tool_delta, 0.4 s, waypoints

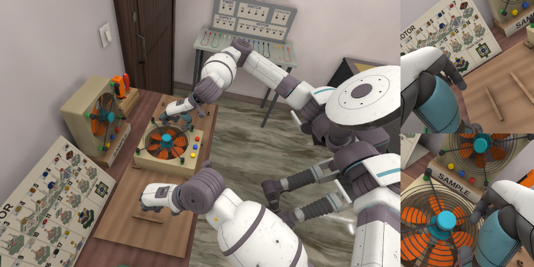R -32 719 668, 0 100 1, -98 0 19, 28, tips 25 24 134, 24 92 136, 9 54 93. L -52 680 274, 0 100 0, 98 0 -18, 45, tips 22 -13 152, 22 -103 153, 9 -54 92. Base. Camera 1697, 8 74 66, 99 -11 0

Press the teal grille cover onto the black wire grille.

R402490469500500500518t497488519i496514519m500500500 L501500500500500500499t500500499i500500500m500500500
